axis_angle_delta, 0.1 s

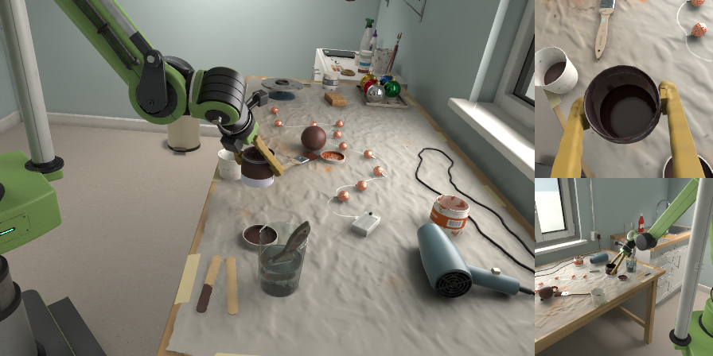R 432 535 117, -22 60 -77, 94 34 -1, 81. Camera 1029 -35 530, -62 62 -48, 68 73 7

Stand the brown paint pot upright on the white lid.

position: 3.0 -1.0 0.0; rotation: 0.00 -0.05 -1.00 9.0; gripper: 7.6
